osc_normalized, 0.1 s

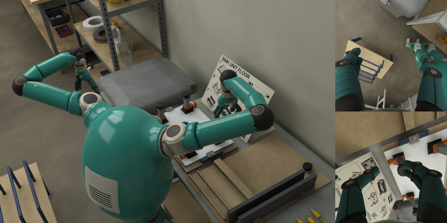R 374 -283 1052, 1 1 -100, -70 71 0, 53, tips 0 -36 145, 12 35 146, -12 35 147. L 221 455 1075, 0 0 -100, 0 -100 0, 126, tips 0 75 145, 12 -74 147, -12 -74 147. Base. Camera -770 -807 2158, 61 46 -64, 54 -84 -9

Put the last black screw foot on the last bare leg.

[0.019, -0.172, -0.036, -0.002, -0.001, 0.155, 0.14, 0.000, 0.000, 0.000, 0.000, 0.000, 0.000, 0.000, 0.000, 0.000, 0.000, 0.000, 0.000, 0.000, 0.000, 0.000, -1.00, 0.000, 0.000, 0.000, 0.000, 0.000, 0.000, 0.000, 0.000, 0.000, 0.000, 0.000, 0.000]
